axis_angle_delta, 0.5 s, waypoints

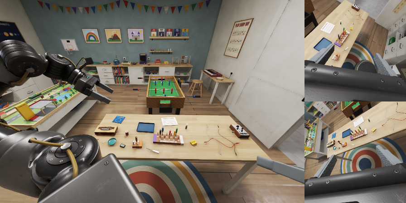R 413 -60 517, 36 70 -61, 68 -65 -35, 110. L 254 501 547, 63 -43 -64, -50 -86 9, 110. Camera 112 65 770, 59 61 -53, 72 -69 0

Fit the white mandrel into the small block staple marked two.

right position: 0.0 0.0 0.0
left position: 2.9 -1.3 -6.0; rotation: 0.62 0.28 -0.73 5.8; gripper: 4.6
